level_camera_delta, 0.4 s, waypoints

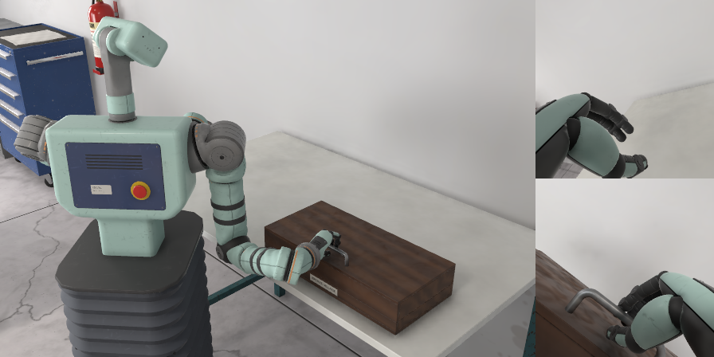R 138 831 1304, 37 72 59, 55 -68 48, 10, tips 12 28 104, 18 52 105, 3 51 105. L -149 749 1829, 41 87 29, -9 36 -93, 28, tips 12 -19 104, 18 -60 105, 3 -60 105. Base. Camera 953, -1 43 90, 100 3 0

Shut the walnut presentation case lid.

R501500500500500500510t500494500i500505500m500506500 L500500500500500500501t500500500m500500500 B500500500
